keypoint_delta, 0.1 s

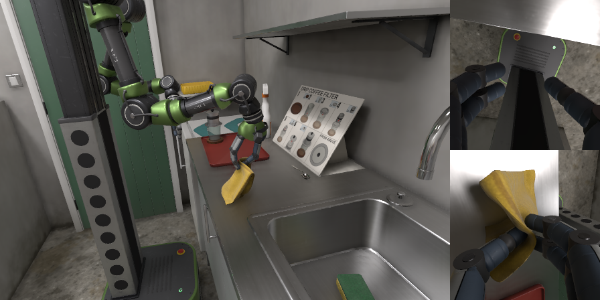R 27 345 755, -37 93 -7, -91 -38 -18, 0, tips 0 -6 146, 12 8 147, -12 7 147. L -247 371 1198, 0 100 0, 32 0 -95, 40, tips 0 29 145, 12 -28 146, -12 -28 147. Base. Camera 453, -2 36 93, 100 6 0

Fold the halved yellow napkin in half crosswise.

R538528509509503500508505500t500511495i500491496m500492497 L500500500502500496499500504t500500500i500500500m500500500
